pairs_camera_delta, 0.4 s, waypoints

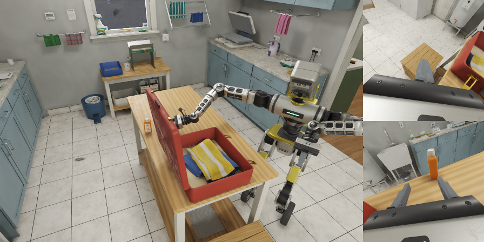R -113 31 1545, -96 26 5, -10 -55 83, 70. L 580 211 1080, -48 85 -23, -81 -32 49, 0. Base. Camera 1818, -1 -83 -56

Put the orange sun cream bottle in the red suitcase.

R: position x=+7 y=-37 z=+57 rotation rx=+0.0 ry=+3.9 rz=+2.6 | L: position x=+0 y=+0 z=+0 | base forward=+0 left=+0 turn_left=+4.2
